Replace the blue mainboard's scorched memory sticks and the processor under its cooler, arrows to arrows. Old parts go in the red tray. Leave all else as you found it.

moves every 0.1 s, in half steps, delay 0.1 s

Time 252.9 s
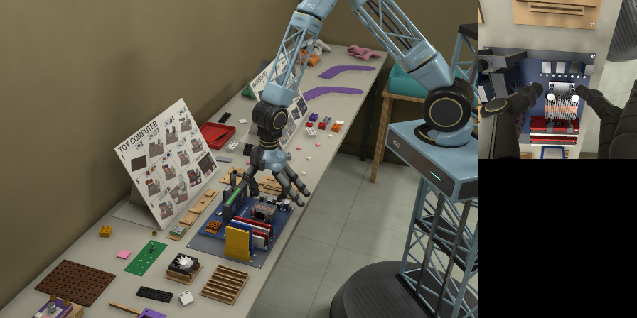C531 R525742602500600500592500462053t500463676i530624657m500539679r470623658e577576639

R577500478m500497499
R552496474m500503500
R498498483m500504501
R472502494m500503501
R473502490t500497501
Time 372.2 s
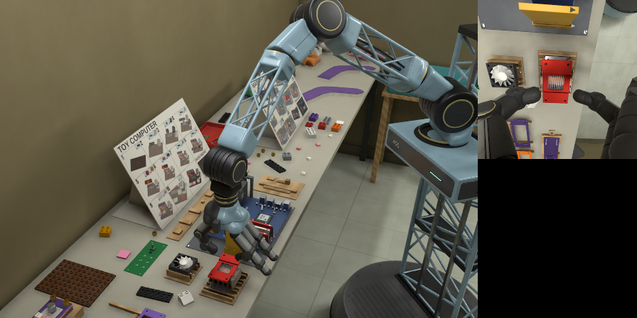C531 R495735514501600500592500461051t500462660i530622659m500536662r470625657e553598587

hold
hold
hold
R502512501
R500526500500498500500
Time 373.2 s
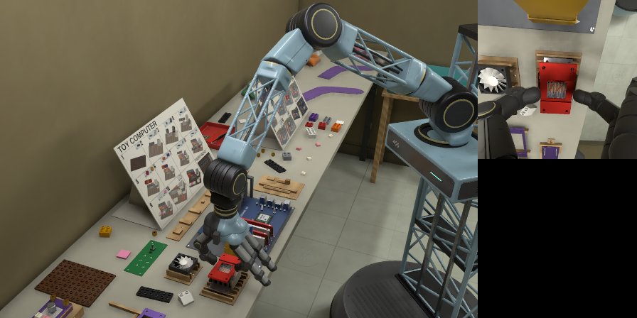C531 R495744514500600500593500462051t500462660i530622659m500536662r470625657e551603585

R499506502
hold
Rt500500501
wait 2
Rt500501500i500503498m500497498
Rt500501499m500495498
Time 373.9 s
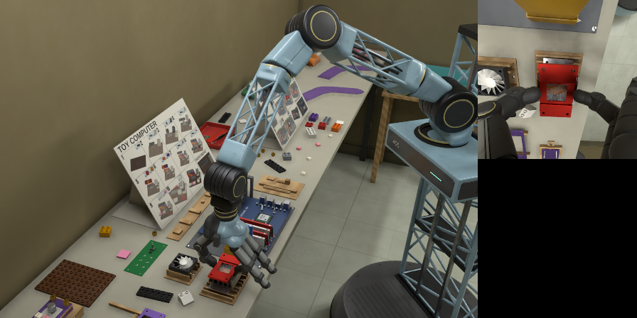C531 R494745514500600500593500462051t500461660i530622659m500536662r470625657e550603585

Rt500502499m500499500
Rt500504498i500497502m500497500r500498502
Ri500493506m500497500r500494505
Rt500504499i500492506m500496499r500492506
Ri500492506r500493506
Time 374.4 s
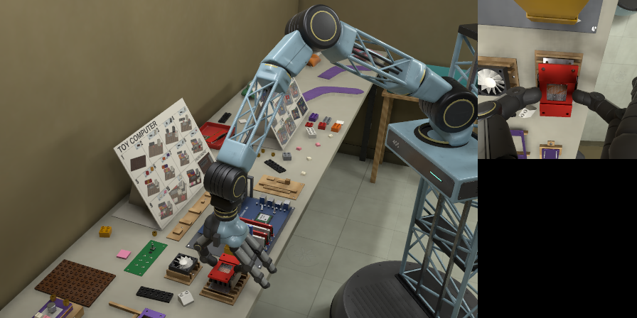C531 R495744514500600500593500462048t500463659i530619661m500534661r470620661e550603585

Ri500492506r500492506
R501500498t500503499i500493505r500492506
R501498498i500492505r500496503
R500492500i500493504r500497502
R500484500
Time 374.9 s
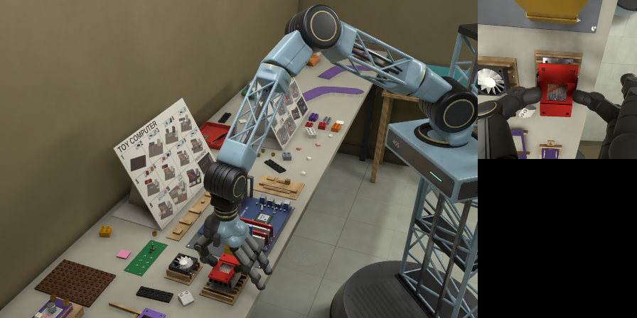C531 R495744514500600500593500462047t500463659i530609669m500534661r470611668e551603585

R506470515i500497502r500499500
R515454539r500499500
R525442564r500498501
R531438576r500496502
R533444583e538440569
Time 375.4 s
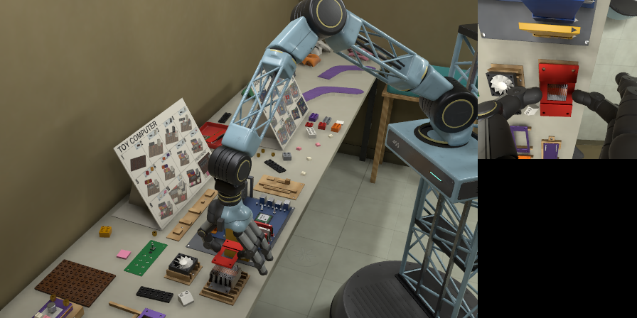C531 R498733524499600500593501462047t500464659i530604672m500534661r470608670e558590595

R534456591r500497502
R538472596
R539486597
R541496599
R538504599
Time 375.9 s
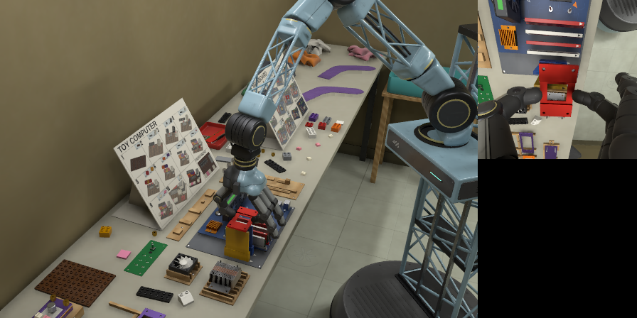C531 R509725549499600500593501462047t500464659i530603672m500534661r470604672e569577612

R538516596
R537530593
R534546588501502498500
R533560580
R528566569
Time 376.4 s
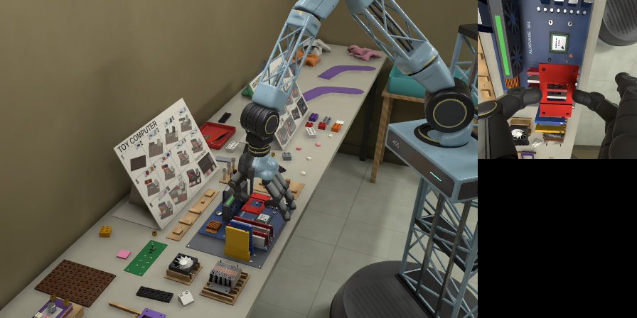C531 R518733574500600500592500462047t500464659i530603672m500534661r470604672e573575623

R525562559
R517550543
R509536522
R502520504500500500500
hold
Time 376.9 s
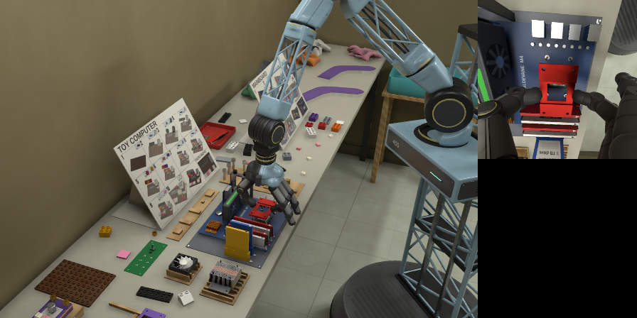C531 R523747585500600500592500462047t500464659i530603672m500534661r470604672e568580626

hold
hold
hold
R502506507
R505514514498500499500
R504514511
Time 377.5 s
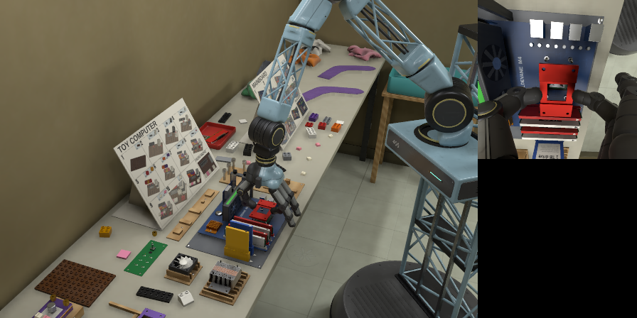C531 R523748586500600500592500462047t500464659i530603672m500534661r470604672e568581626

R501508506
hold
hold
R502500501
hold
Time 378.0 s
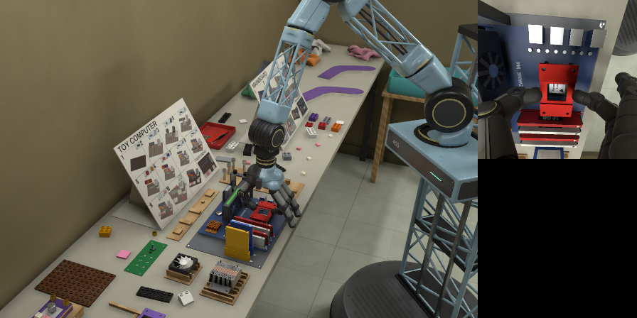C531 R524750587500600499592499462047t500464659i530603672m500534661r470604672e567581627

R500500500
hold
R500502500
R500506500
R500510500
R500512500
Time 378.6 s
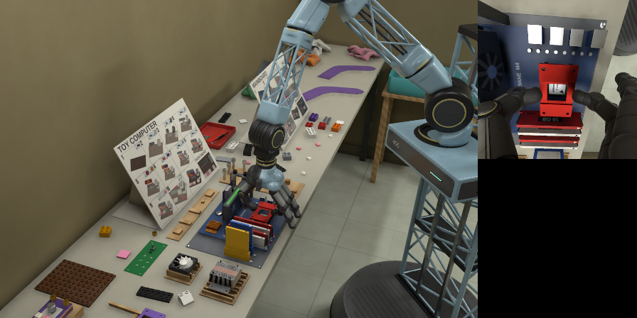C531 R524751587501600499592499462047t500464659i530603672m500534661r470604672e566582627

R500510500
R501510498
R501510498
R500512500
R499510502
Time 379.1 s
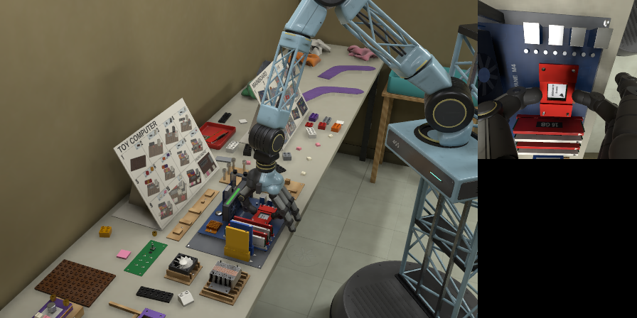C531 R524755587501600499592499462047t500464659i530603672m500534661r470604672e564584625

R499508502
R500502500
hold
Rm500495498
hold
Rt500501500m500498499
Rt500501500m500500501
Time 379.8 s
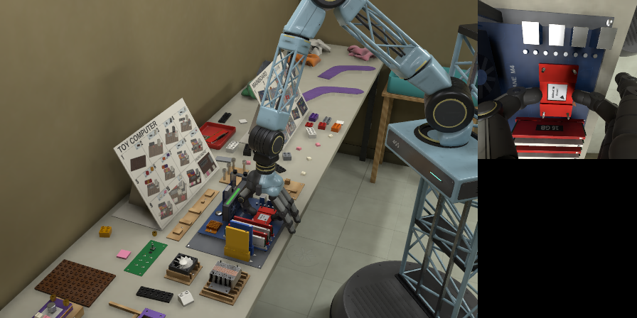C531 R524756587500600499592499462047t500464659i530603672m500534661r470604672e564585625

Rt500499501m500501501
Rt500499502m500501502
Rt500499501m500501502
Ri500503498r500503498
R500488500i500504498r500504498
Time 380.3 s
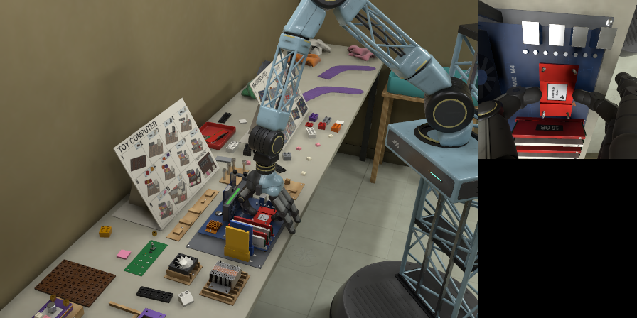C531 R524755587500600499592499462049t500463660i530604672m500535663r470604672e564585625

R500470500
R502452501t500499501i500508495m500501500r500508495
R500436500i500512492r500511492
R500428500t500498501i500513490r500510492
R500424500i500510492m500501500r500509492
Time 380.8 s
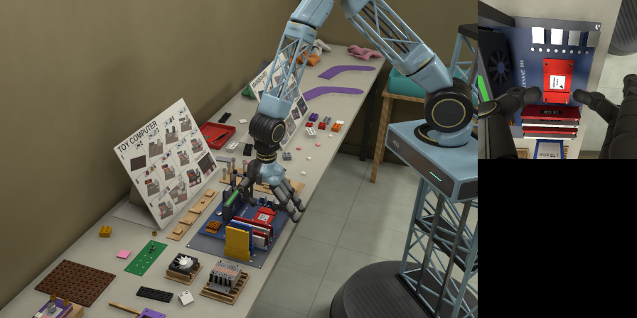C531 R524744587500600499592500462051t500462661i530617664m500536664r470615665e570578628

R500434500r500507494
R500448500
R500468500i500504496r500503498
hold
R498498499i500503497
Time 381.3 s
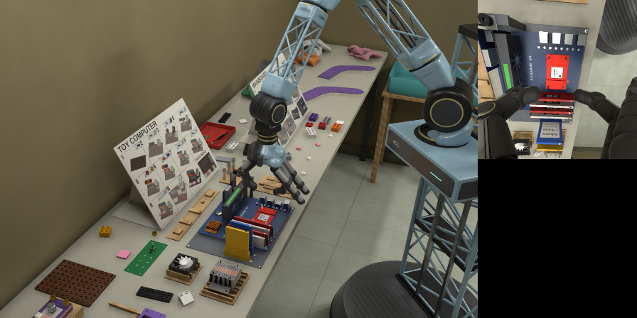C531 R524730587500600499592499462053t500461662i530621660m500537664r470625657e580570631

Ri500505496
hold
Rt500498502m500503502
Rt500486511i500501499m500514510
Rt500470516m500533515
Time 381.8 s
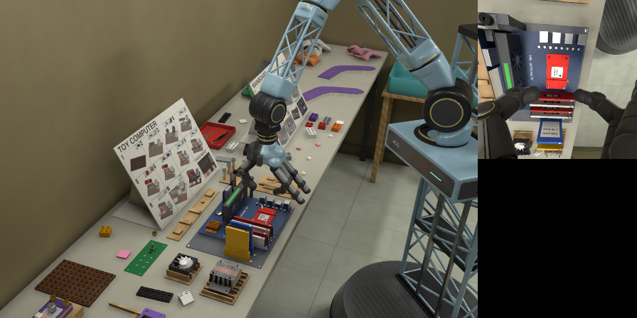C531 R524730587501600499592499462056t500459663i530625656m500539665r470625657e580570631

Rt500458512m500544511
Rt500462504i500499501m500537503
Rt500476499m500520499
Rt500489498
hold
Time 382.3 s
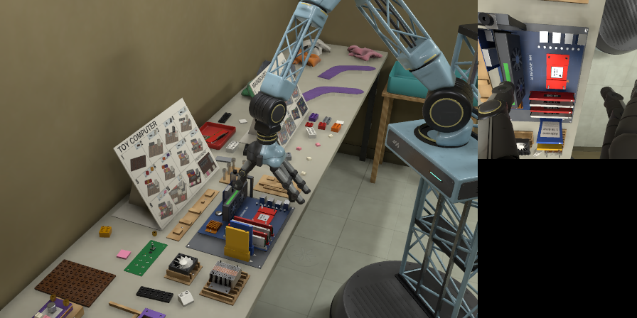C531 R524730587501600499592499462153t500409677i530625657m500591678r470625657e580570631

hold
R492496481t500502499m500496500
R483490457t500506500m500493500
R473484432501500498500t500509500m500490500
R465480416t500510500m500490500
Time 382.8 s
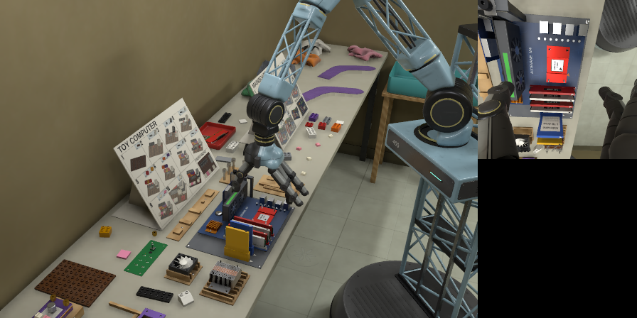C531 R520728579501600499592499462145t500414676i530625657m500583678r470624657e578571627

R462478408t500510500m500490500
R461478405t500508499m500490499
R464480405t500507499m500490499
R464486405t500506499m500490500
R461502405500500500500t500507499m500490500
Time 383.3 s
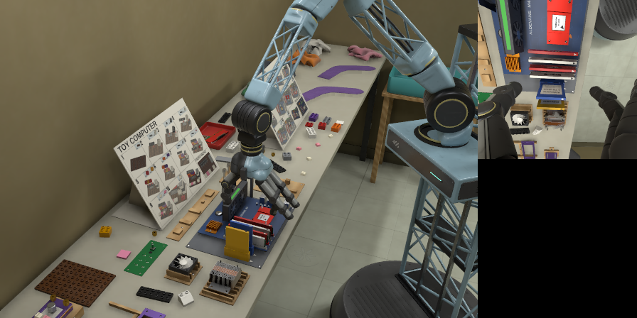C531 R510722553502600500592498461116t500427676i530625657m500566678r470624657e570576614

R460520407t500508500m500489500
R463532409t500508500m500489500
R465536411t500509500m500495500
R465538411497500500500t500509500m500495500
R463540412t500509500
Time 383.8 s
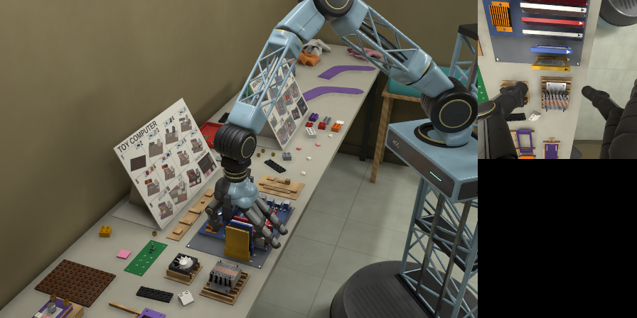C531 R500730528503600499592497461092t500438676i530625657m500554678r470624657e557590598

R466538422500500500500t500505500m500499500e464560448
R473532432t500500501i500499501m500494500r500499501e472552454
R485526461t500498500i500500499m500499500r500500499
R494518488t500502500
R502508501t500505499i500501499
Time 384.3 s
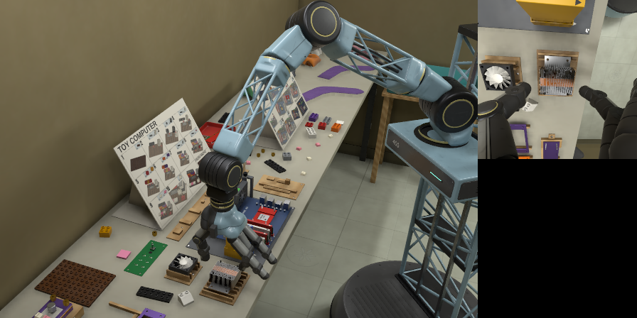C531 R494738514503600500592497461085t500441676i530623657m500550678r470621660e551602588

R502502501t500505500
Rt500501500m500499500
Rt500502500m500501500r500503497
R499502502
R500516500r500503497
R502530501r500503497
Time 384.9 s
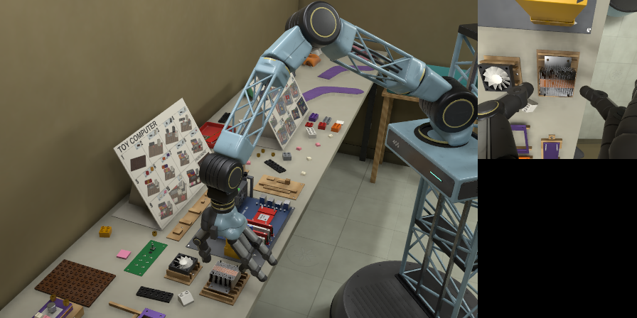C531 R494740514503600499592497461082t500446676i530625657m500551678r470618663e550603588

R500536503r500503497
R500534503
R500520500r500505496
R500506500r500506495
Rr500506495
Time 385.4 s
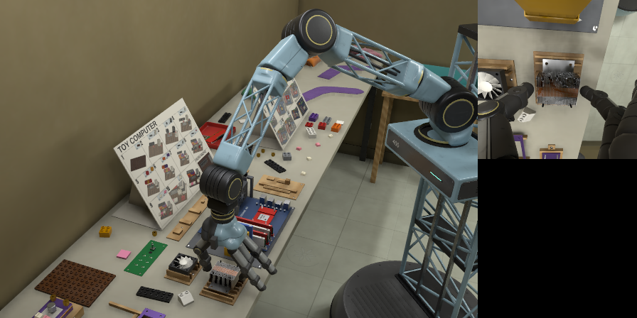C531 R494747514503600499592497461082t500446676i530625657m500551678r470617664e549606587

Rr500505496
Rt500502500m500498500r500506495
Rt500505500m500495500
R500498500t500505500
Rt500505500m500495500
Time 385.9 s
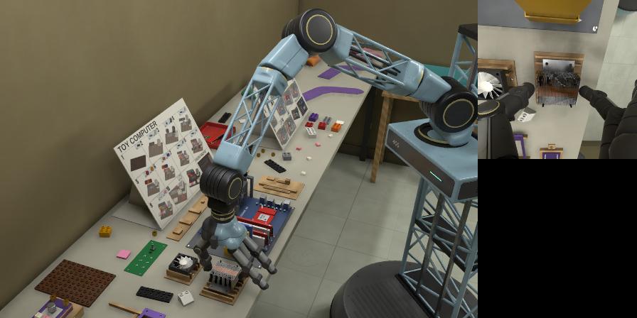C531 R494747515503600499592497461075t500450676i530625657m500547678r470623658e549606587

R500500500t500505500m500495500
Rt500505500m500495500
Rt500505500m500501500
Rt500501500m500499500
Rt500505499i500497503m500490499r500499500
R500496500t500511498i500493506m500481497r500496503
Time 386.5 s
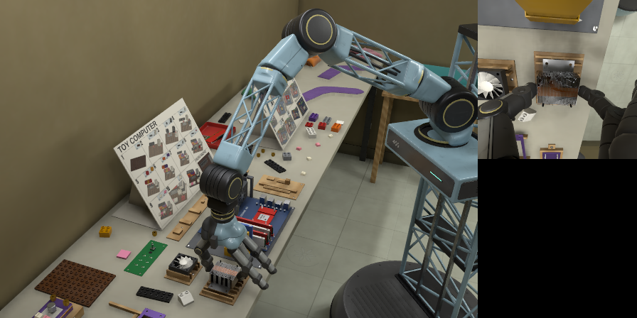C531 R494747515503600499592497461067t500454676i530625657m500544678r470622659e549606587

R500492500t500515497i500493506m500476495r500493506
R500486500i500492506r500494505
R502476504t500516497i500492506m500476495r500495504
R508454519i500492506r500495504
R515430536i500492505r500496503
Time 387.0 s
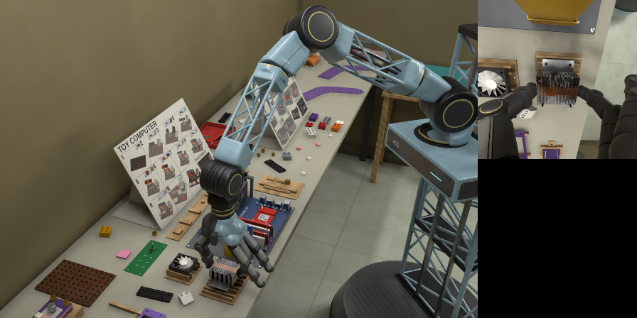C531 R495741516503600500592497461064t500455675i530612667m500543678r470612668e551602589

R518412549i500492505r500497502
R520408553i500492505
R522408554i500492504
R523414560
R530436573i500496502r500499501
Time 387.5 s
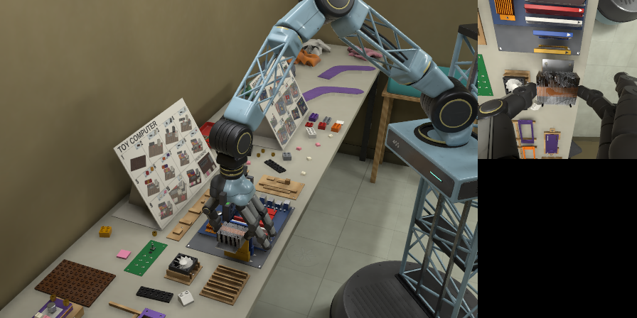C531 R500718530502600499592498462064t500455675i530600674m500543678r470608670e563583602

R535462589i500495502
R539484597
R540494600e539466565
R540500600
R540504600
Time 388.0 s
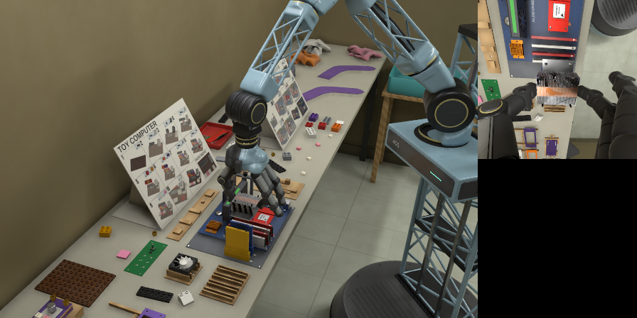C531 R510713553502600499592498462064t500455675i530595676m500543678r470606672e573573615

R538524592
R535548584
R529566574
R527574568
R527572558
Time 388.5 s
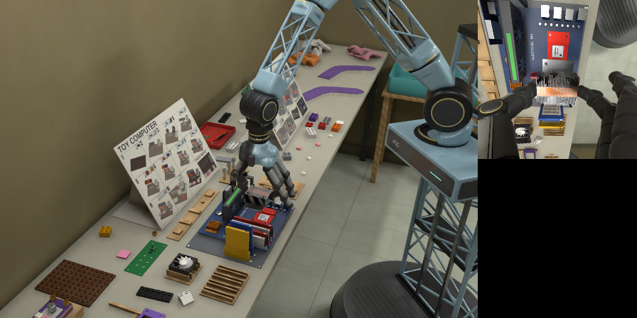C531 R520727578503600499592497462064t500455675i530595676m500542678r470606672e577571628

R521564548
R513542530
R506524509
R500508500
hold
